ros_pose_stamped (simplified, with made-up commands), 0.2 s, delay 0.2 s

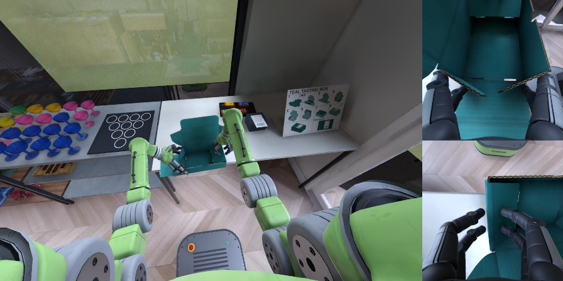R 545 -125 830, 0 12 -99, -7 99 12, 27, tips 18 -21 147, 18 23 146, -18 23 147, -18 -21 146. L 530 100 789, 6 -68 -73, -100 -7 -1, 126, tips 18 85 142, 18 -86 142, -18 -54 148, -18 66 146. Base. Head -7 52. Camera 102 -9 1496, 62 -7 -78, -12 -99 0
right_pose: {position: {x: 0.5452, y: -0.1250, z: 0.8298}, orientation: {x: -0.034, y: 0.997, z: 0.062, w: 0.002}}
right_gripper: {position: 0.0273}
right_thumb: {thumb_x: 0.0183, thumb_y: -0.0207, thumb_z: 0.1466}
right_index: {index_x: 0.0184, index_y: 0.0226, index_z: 0.1464}
right_middle: {middle_x: -0.0184, middle_y: 0.0234, middle_z: 0.1470}
right_ring: {ring_x: -0.0184, ring_y: -0.0213, ring_z: 0.1462}
left_pose: {position: {x: 0.5302, y: 0.0998, z: 0.7892}, orientation: {x: 0.679, y: -0.636, z: 0.273, w: 0.245}}
left_gripper: {position: 0.1261}
left_thumb: {thumb_x: 0.0184, thumb_y: 0.0853, thumb_z: 0.1423}
left_index: {index_x: 0.0184, index_y: -0.0858, index_z: 0.1421}
left_middle: {middle_x: -0.0184, middle_y: -0.0537, middle_z: 0.1482}
left_ring: {ring_x: -0.0184, ring_y: 0.0656, ring_z: 0.1465}
base: {forward: 0.0000, left: 0.0000, turn_left: 0.000}
head: {pan: -0.119, tilt: 0.902}

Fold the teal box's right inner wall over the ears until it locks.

right_pose: {position: {x: 0.5462, y: -0.1207, z: 0.8059}, orientation: {x: -0.035, y: 0.999, z: 0.002, w: 0.002}}
right_gripper: {position: 0.0238}
right_thumb: {thumb_x: 0.0182, thumb_y: -0.0209, thumb_z: 0.1464}
right_index: {index_x: 0.0184, index_y: 0.0193, index_z: 0.1467}
right_middle: {middle_x: -0.0184, middle_y: 0.0209, middle_z: 0.1470}
left_pose: {position: {x: 0.5264, y: 0.0978, z: 0.7724}, orientation: {x: 0.683, y: -0.636, z: 0.263, w: 0.245}}
left_thumb: {thumb_x: 0.0196, thumb_y: 0.0797, thumb_z: 0.1454}
left_index: {index_x: 0.0184, index_y: -0.0829, index_z: 0.1437}
left_middle: {middle_x: -0.0184, middle_y: -0.0523, middle_z: 0.1491}
left_ring: {ring_x: -0.0184, ring_y: 0.0615, ring_z: 0.1477}
base: {forward: 0.0000, left: -0.0001, turn_left: -0.001}
head: {pan: -0.117, tilt: 0.901}
